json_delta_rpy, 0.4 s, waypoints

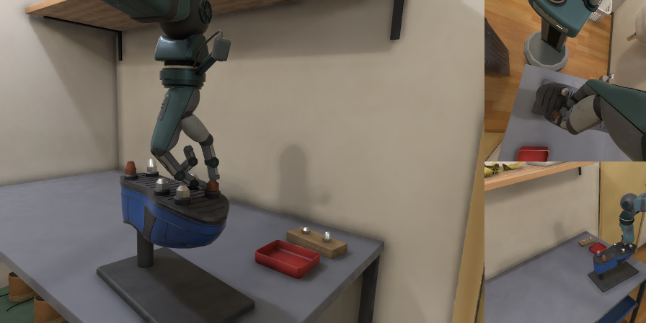R 504 271 212, 59 -11 -80, -79 14 -60, 0, tips 16 37 123, 16 58 125, 7 44 70. Base. Camera 291 -186 328, 51 84 -17, 86 -51 4

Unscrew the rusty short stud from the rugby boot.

{"arm": {"position": {"x": 0.4, "y": -5.9, "z": -0.6}, "rotation": {"roll": 0.1, "pitch": -0.1, "yaw": 31.2}, "thumb": {"thumb_x": -0.4, "thumb_y": 3.1, "thumb_z": -0.6}, "index": {"index_x": 0.8, "index_y": -5.8, "index_z": -1.7}, "middle": {"middle_x": -0.1, "middle_y": 0.0, "middle_z": 0.7}}, "base": {"forward": 0.4, "left": 0.0, "turn_left": 0.0}}
